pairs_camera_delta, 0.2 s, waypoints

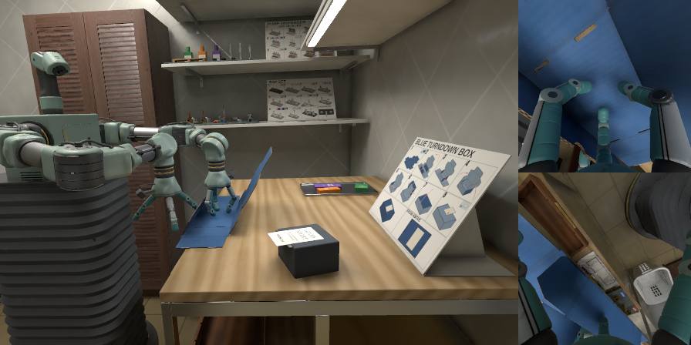R -287 158 969, 4 98 20, -42 -16 89, 142, tips 0 -109 127, 96 55 129, -99 55 126. L -146 138 1115, 4 98 20, 100 -3 -6, 46, tips 0 31 147, 27 -14 147, -26 -18 147. Base. Camera 1218, -4 -98 -20

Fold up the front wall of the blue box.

R: position x=-51 y=+12 z=+5 rotation rx=+0.9 ry=+0.8 rz=-0.4 thumb thumb_x=+0 thumb_y=+0 thumb_z=+1 index index_x=+0 index_y=+0 index_z=+0 middle middle_x=-3 middle_y=+2 middle_z=-3 | L: position x=-4 y=+11 z=+3 rotation rx=+0.2 ry=-0.4 rz=+0.5 grip=+8 thumb thumb_x=+0 thumb_y=+0 thumb_z=+0 index index_x=+1 index_y=-9 index_z=+2 middle middle_x=-4 middle_y=-5 middle_z=+2 | base forward=+0 left=+0 turn_left=+0.0
